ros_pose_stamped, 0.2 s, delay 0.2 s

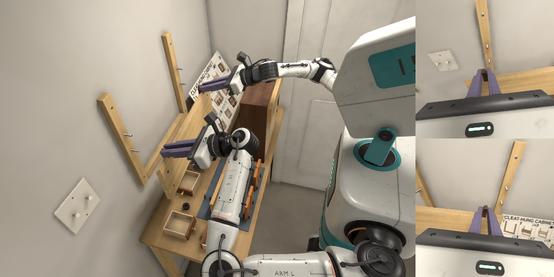R 639 -235 457, 93 7 -36, 7 -100 -1, 15. L 616 105 459, 93 8 -35, 8 -100 -2, 16. Base. Camera 224 528 1040, 35 -62 -70, -91 -40 -11
right_pose: {position: {x: 0.6392, y: -0.2346, z: 0.4572}, orientation: {x: -0.823, y: -0.026, z: -0.567, w: 0.022}}
right_gripper: {position: 0.0151}
left_pose: {position: {x: 0.6158, y: 0.1050, z: 0.4589}, orientation: {x: -0.821, y: -0.027, z: -0.569, w: 0.033}}
left_gripper: {position: 0.0156}
base: {forward: 0.0000, left: 0.0000, turn_left: 0.000}

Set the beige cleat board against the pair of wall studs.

right_pose: {position: {x: 0.6636, y: -0.2705, z: 0.5083}, orientation: {x: -0.818, y: -0.025, z: -0.574, w: 0.017}}
right_gripper: {position: 0.0000}
left_pose: {position: {x: 0.6396, y: 0.0701, z: 0.5081}, orientation: {x: -0.819, y: -0.018, z: -0.572, w: 0.034}}
left_gripper: {position: 0.0000}
